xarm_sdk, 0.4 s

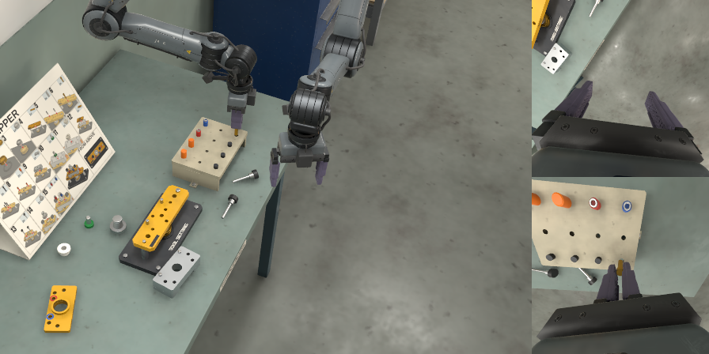R 92 -49 111, 0 1 -100, -97 25 0, 12. L 490 29 293, 0 0 -100, 0 100 0, 94. Base. Camera 1592 -303 1461, -68 16 -72, 14 99 8
right.set_servo_cartesian([92.1, -49.0, 110.6, 180.0, 0.3, -104.5])
right.set_gripper_position(113)
left.set_servo_cartesian([489.8, 28.7, 293.0, 180.0, 0.0, -180.0])
left.set_gripper_position(850)
base.move(0.0, 0.0, 0.0)

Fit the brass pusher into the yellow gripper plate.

right.set_servo_cartesian([148.0, -88.3, 147.0, 180.2, 0.0, -107.7])
right.set_gripper_position(0)
left.set_servo_cartesian([489.9, 28.6, 293.1, 180.0, 0.0, -180.0])
